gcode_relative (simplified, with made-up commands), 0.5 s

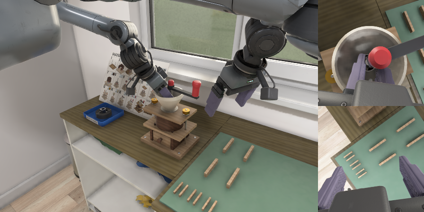R 248 -463 1074, 26 26 -93, 70 -71 0, 94. L 420 -255 988, 37 -42 -83, -77 -64 -2, 21. Base. Camera -299 -462 1366, 83 28 -49, 30 -95 -3

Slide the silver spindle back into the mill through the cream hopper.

T2 G91 G1 X-11.2 Y12.4 Z25.1
